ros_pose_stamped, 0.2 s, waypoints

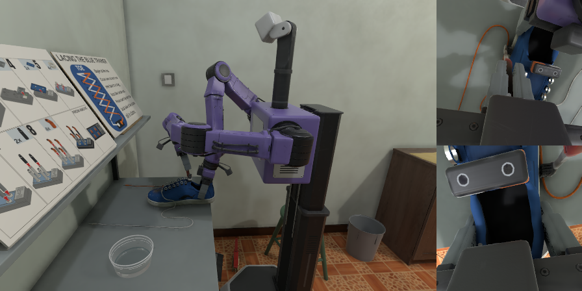R 349 -43 43, 28 1 -96, 1 -100 -1, 73. L 415 -97 140, -28 2 -96, -12 99 6, 9. Base. Camera 321 885 567, -4 -95 -31, -100 4 2
right_pose: {position: {x: 0.3490, y: -0.0426, z: 0.0429}, orientation: {x: -0.990, y: -0.006, z: -0.144, w: 0.006}}
right_gripper: {position: 0.0726}
left_pose: {position: {x: 0.4149, y: -0.0974, z: 0.1402}, orientation: {x: 0.065, y: -0.988, z: -0.022, w: 0.139}}
left_gripper: {position: 0.0093}
base: {forward: 0.0000, left: 0.0000, turn_left: 0.000}

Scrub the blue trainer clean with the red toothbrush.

right_pose: {position: {x: 0.3497, y: -0.0458, z: 0.0370}, orientation: {x: -0.990, y: 0.005, z: -0.138, w: -0.001}}
right_gripper: {position: 0.0628}
left_pose: {position: {x: 0.4064, y: -0.0937, z: 0.1388}, orientation: {x: -0.016, y: -0.986, z: -0.027, w: 0.163}}
left_gripper: {position: 0.0001}
